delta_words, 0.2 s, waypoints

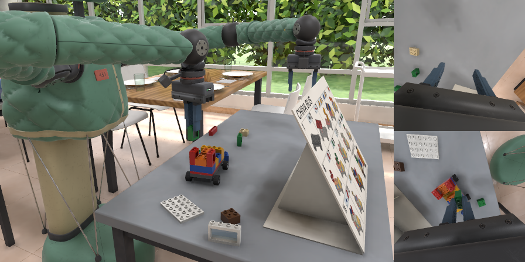R -16 260 809, -1 100 0, -77 0 63, 14. L 377 228 1123, 0 100 0, 94 0 -34, 67. Base. Camera 1154, -1 32 95, 100 2 0

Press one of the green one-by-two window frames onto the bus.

R right 9 down 9 away 7 ccw 10 close 7 L right 0 B500500500
